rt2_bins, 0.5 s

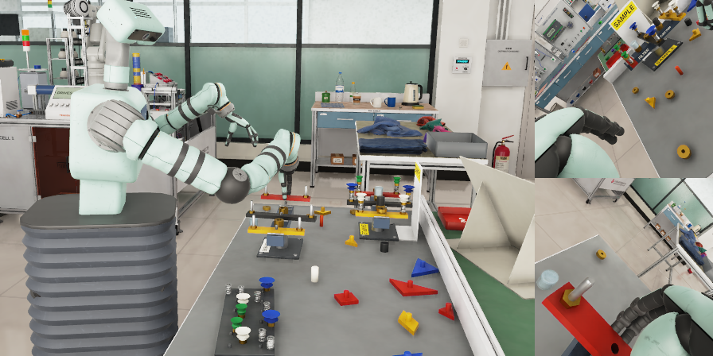R 511 92 933, 1 0 -100, 29 96 0, 22, tips 12 20 104, 20 55 105, 5 55 105. L 400 412 1038, 0 0 -100, -98 17 0, 81, tips 13 10 103, 18 -89 104, 3 -90 105. Base. Camera 231 -1566 1382, 13 96 -23, 99 -13 1

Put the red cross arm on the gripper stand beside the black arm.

0 128 128 119 128 128 128 231 128 128 128 128 128 128 128 128 128 128 128 128 128 128 128 0 128 128 128 128 128 128 128 128 128 128 128 128
